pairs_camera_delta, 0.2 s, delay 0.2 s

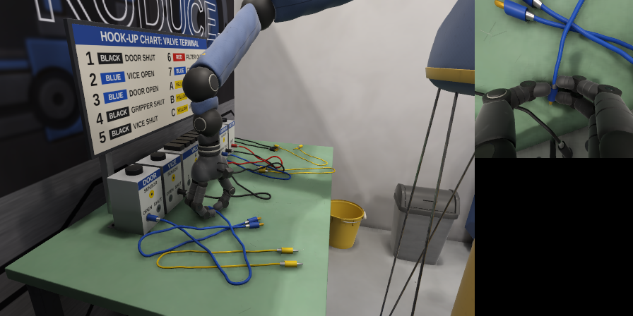R -71 157 839, 2 95 31, -75 22 -62, 6, tips 0 -16 158, 15 12 160, -15 13 160. Base. Camera 1287, 0 -94 -33

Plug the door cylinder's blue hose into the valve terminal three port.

position x=+0 y=-43 z=-15 grip=-6 thumb thumb_x=+0 thumb_y=+20 thumb_z=-14 index index_x=+0 index_y=-17 index_z=-10 middle middle_x=+0 middle_y=-18 middle_z=-11 | base forward=+0 left=+0 turn_left=+0.0
